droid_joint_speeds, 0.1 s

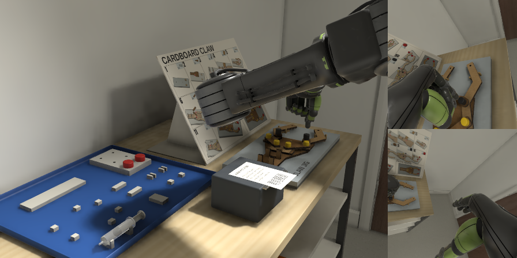R joints 115 46 -76 128 -93 100 -100, 380 -140 362, 0 0 -100, 100 0 0, 96, tips 15 -12 123, 21 106 124, 4 106 125, -13 107 122, -28 104 102. L joints 57 37 -71 114 32 -73 59, 487 68 83, 6 -7 -100, -96 27 -8, 0, tips 21 -44 81, 17 -48 125, 6 -43 75, -10 -40 66, -22 -38 60. Torso joints 417. Base. Camera -465 675 450, 90 -28 -33, -29 -96 0

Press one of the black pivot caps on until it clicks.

[0.00, 0.00, 0.00, 0.00, 0.00, 0.00, 0.00, 0.00, 0.000, 0.000, 0.000, 0.000, 0.000, 0.000, 0.000, 0.000, 0.000, 0.000, 0.000, 0.000, 0.000, 0.000, 0.000, -0.34, 0.22, 0.01, 0.27, -0.75, 0.46, 0.24, 1.00, 0.000, 0.000, 0.000, 0.000, 0.000, 0.000, 0.000, 0.000, 0.000, 0.000, 0.000, 0.000, 0.000, 0.000, 0.000, 0.000, 0.000, 0.000, 0.00]
